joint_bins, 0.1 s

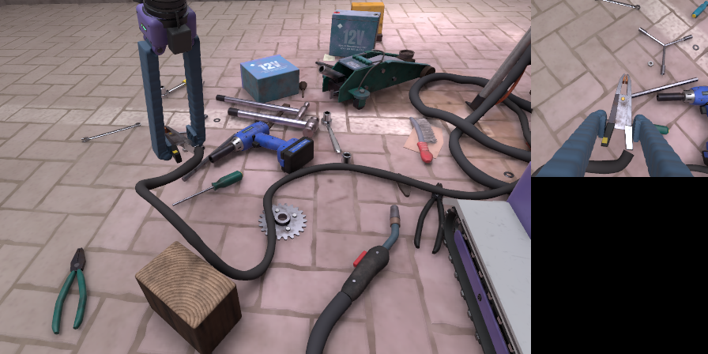R joints -76 90 66 -48 12 78, 310 845 207, 22 21 -95, 69 -72 0, 52. Torso joints 7. Camera -284 554 630, 75 12 -65, 13 -99 -4

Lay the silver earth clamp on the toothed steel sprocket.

130 127 129 128 131 139 60 128
